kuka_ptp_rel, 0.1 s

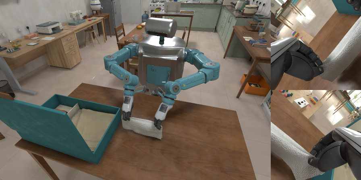R joints 105 17 -91 73 61 -71 61, 675 -73 939, 0 0 -100, 100 0 0, 3, tips 16 39 123, 21 58 125, 4 58 124. L joints 111 24 -101 75 74 -57 46, 678 108 937, 0 0 -100, -98 21 0, 1, tips 16 -42 123, 22 -58 125, 4 -58 124. Torso joints 218. Base. Camera 1229 165 1592, -75 -26 -60, -31 95 -2

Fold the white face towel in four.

R: PTP_REL {A1 0.23, A2 -1.59, A3 0.34, A4 -1.85, A5 0.23, A6 -0.27, A7 -0.47}
R: GRIP(0.0)
L: PTP_REL {A1 0.14, A2 0.74, A3 0.40, A4 -0.41, A5 0.67, A6 -0.14, A7 -1.48}
L: GRIP(0.0)
